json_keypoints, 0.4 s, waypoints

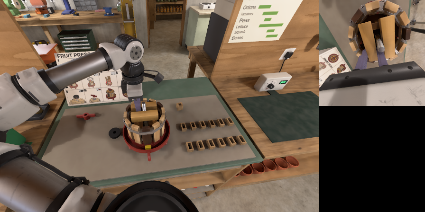R 630 21 1090, 1 0 -100, -100 0 -1, 27. Base. Camera 250 -11 1469, 69 -10 -72, -14 -99 0
{"arm": {"points": [629.3, 21.2, 1209.8, 653.4, 21.1, 1090.0, 606.4, 21.1, 1089.7]}, "base": [0.0, 0.0, 0.000]}

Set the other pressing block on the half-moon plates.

{"arm": {"points": [629.4, 21.3, 1209.8, 660.9, 21.1, 1089.9, 598.9, 21.1, 1089.6]}, "base": [0.1, 0.0, 0.000]}
